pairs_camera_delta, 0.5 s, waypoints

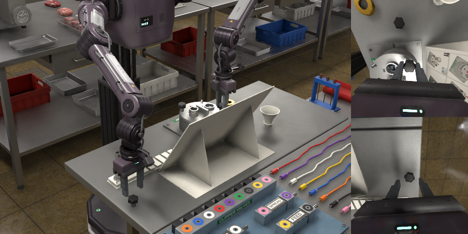R -134 223 1538, -1 88 48, -70 34 -63, 50. L 184 -47 1952, -1 88 48, 50 42 -75, 30. Base. Camera 1013, 1 -87 -49

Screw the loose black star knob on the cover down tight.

R: position x=+0 y=+0 z=+0 | L: position x=+0 y=+0 z=+0 rotation rx=-0.6 ry=+59.1 rz=+32.0 grip=-30 | base forward=+0 left=+0 turn_left=+0.0
